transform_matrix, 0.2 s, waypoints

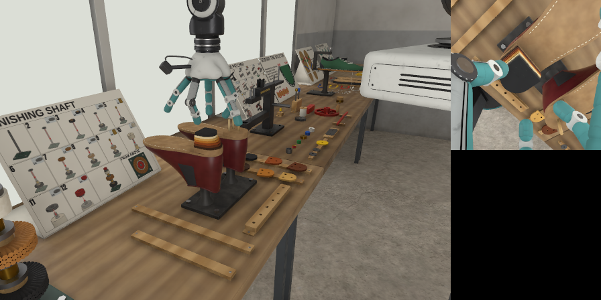R 492 303 254, 1 0 -100, 27 -96 0, 70, tips 0 -44 147, 103 -34 137, 24 35 146, -25 35 146, -105 -34 135. Camera -109 771 464, 70 -61 -37, -66 -75 -1
matrix: 0.963 0.268 0.009 0.492 0.268 -0.963 0.001 0.303 0.009 0.001 -1.000 0.254; gripper: 0.070; thumb: 0.000 -0.044 0.147; index: 0.103 -0.034 0.137; middle: 0.024 0.035 0.146; ring: -0.025 0.035 0.146; little: -0.105 -0.034 0.135

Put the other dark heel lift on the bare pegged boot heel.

matrix: 0.814 0.582 -0.001 0.502 0.582 -0.814 0.001 0.281 0.000 -0.001 -1.000 0.257; gripper: 0.077; thumb: 0.000 -0.047 0.147; index: 0.112 -0.037 0.130; middle: 0.027 0.038 0.146; ring: -0.028 0.037 0.146; little: -0.111 -0.036 0.131
